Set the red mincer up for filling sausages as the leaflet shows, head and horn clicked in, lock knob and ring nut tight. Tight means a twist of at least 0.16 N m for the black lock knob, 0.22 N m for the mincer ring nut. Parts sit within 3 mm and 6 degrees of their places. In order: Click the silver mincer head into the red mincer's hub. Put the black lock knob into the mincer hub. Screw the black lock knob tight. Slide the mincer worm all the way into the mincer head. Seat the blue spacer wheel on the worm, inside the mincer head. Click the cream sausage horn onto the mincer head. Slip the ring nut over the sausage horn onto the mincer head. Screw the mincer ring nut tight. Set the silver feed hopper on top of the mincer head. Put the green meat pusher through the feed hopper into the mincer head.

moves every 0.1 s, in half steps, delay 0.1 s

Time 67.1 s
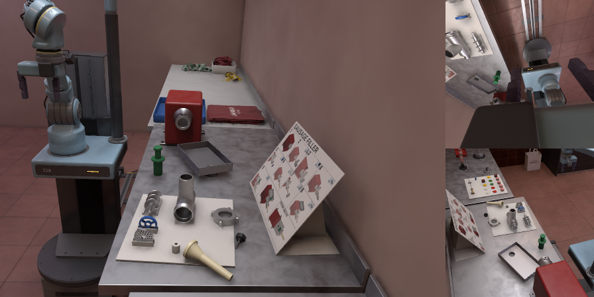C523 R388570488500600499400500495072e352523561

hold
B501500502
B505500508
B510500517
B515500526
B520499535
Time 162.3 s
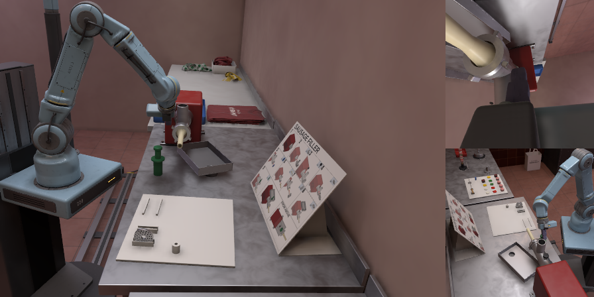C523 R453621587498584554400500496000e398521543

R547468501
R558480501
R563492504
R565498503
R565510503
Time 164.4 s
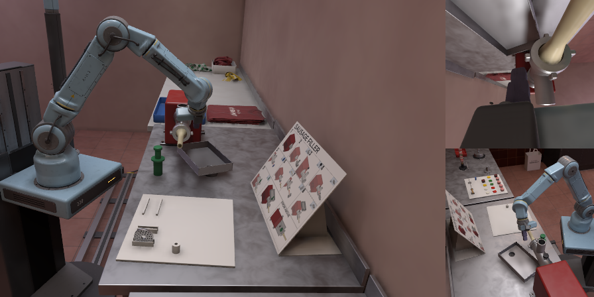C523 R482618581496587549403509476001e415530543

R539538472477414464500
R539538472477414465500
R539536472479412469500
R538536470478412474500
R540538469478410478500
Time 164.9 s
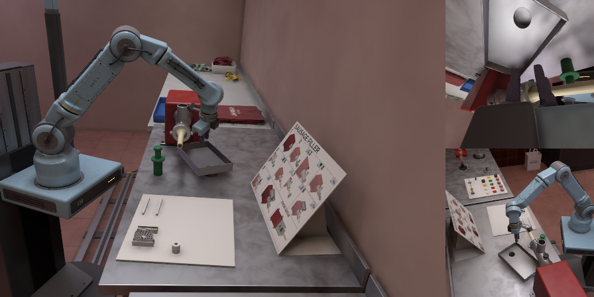C523 R493628572495597523466520408022e427539542

R539536472476408481500
R537534472478412484500
R534534476479422488500
R524538483487450492500
R511540494494476496500
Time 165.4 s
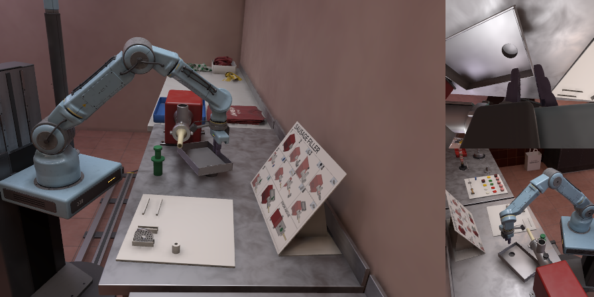C523 R503638565499600501538502408022e435547543

R503526497497490497500
R500512500
hold
hold
hold
R499520498500500500494
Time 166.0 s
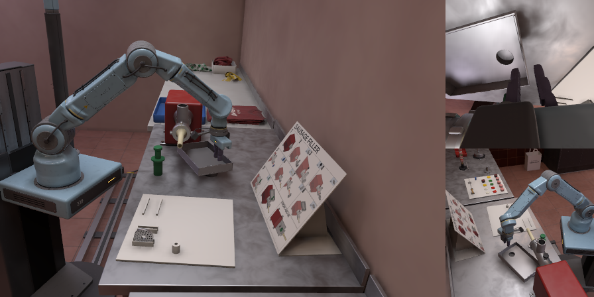C523 R503642565501600500542500409022e437548543

R501542496
R500554494
R500550494
R502542495
R502532495
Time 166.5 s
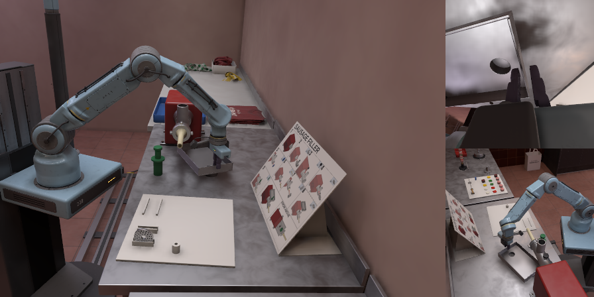C523 R503653564501600500543500410016e441554543

R501516497
hold
hold
R500500500500500500484
hold
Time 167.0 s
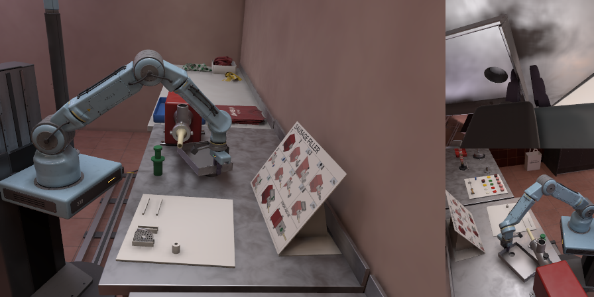C523 R504656563501600500542500409016e442555543

hold
hold
hold
hold
hold
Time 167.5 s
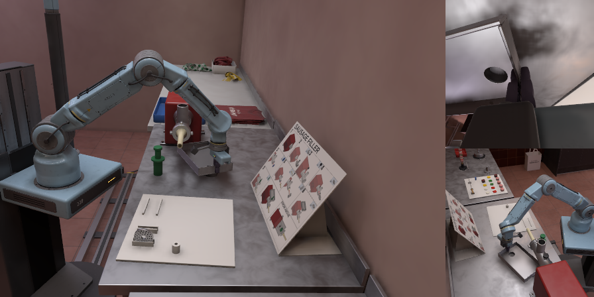C523 R504656563501600500542500409002e442555543

hold
R504480501
R513462502
R542460506
R574470506
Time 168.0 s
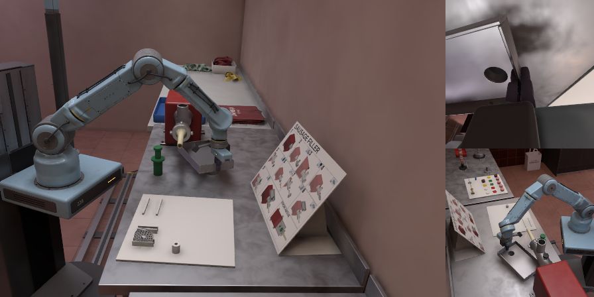C523 R506651563501600499543498410002e442555544

R587466506
R576446505
R546412503
R515382501
R499366503
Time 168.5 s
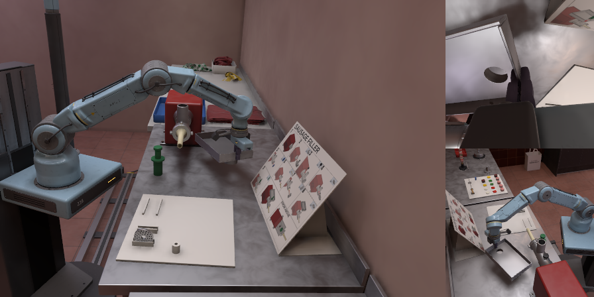C523 R523639564501600499542499409002e447563546

R491368505503504501500
R472376516503510501500
R446386527503514501500
R421406540503518501500
R402430549503520501500
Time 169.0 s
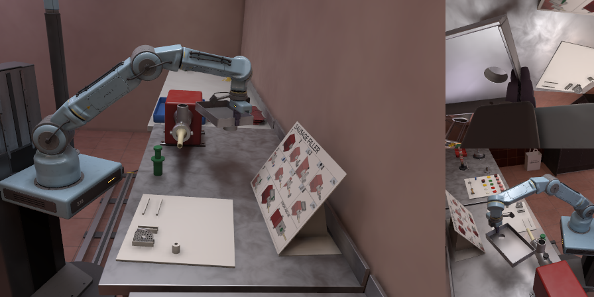C523 R517604567501600499537499407002e438550548

R391452552503520503500
R385466554503520503500
R386472556503522503500
R382472558505522502500
R388474556504518501500
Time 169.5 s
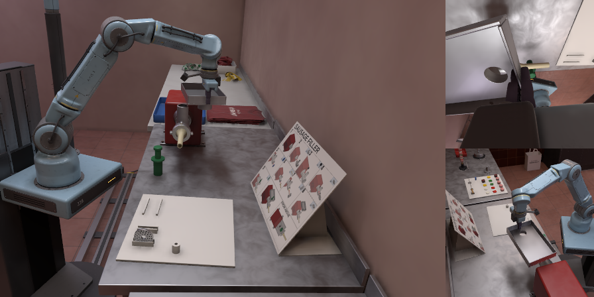C523 R485591584501600498514498401002e408527552

R401480549503516501500
R433500534503512503500
R470520517
R493518505
R497506503
